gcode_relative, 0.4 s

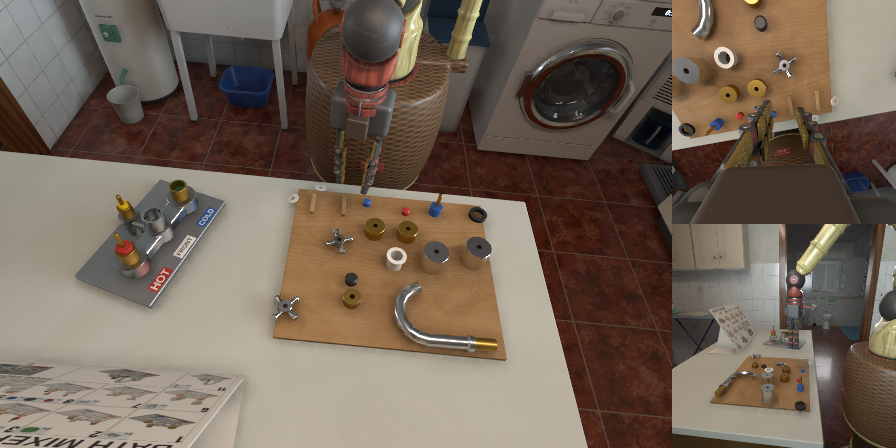R 424 -59 136, -1 0 -100, -19 -98 0, 36. Camera 952 -96 686, -60 1 -80, -5 100 5

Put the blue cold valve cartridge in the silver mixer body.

G91 G1 X-16.4 Y107.0 Z-5.3 A-0.4 B0.0 C0.0 S35.6
